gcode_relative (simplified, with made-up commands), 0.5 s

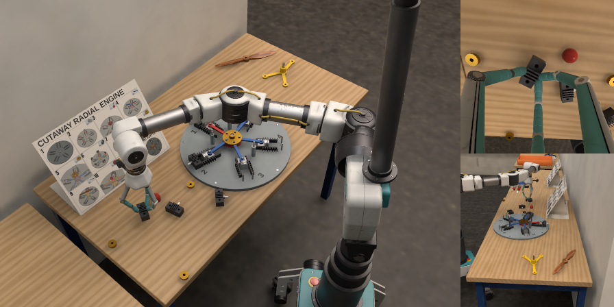R 707 8 68, 0 0 -100, -83 -55 0, 16, tips 0 -28 200, 6 6 198, -6 6 198. Base. Camera 273 819 1346, 12 -64 -76, -99 -17 -1

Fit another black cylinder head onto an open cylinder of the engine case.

G91 G1 X-75.5 Y-68.1 Z51.6 A0.1 B0.0 C-5.5 S1.4
M100 (index) 1.8 0.6 -0.6
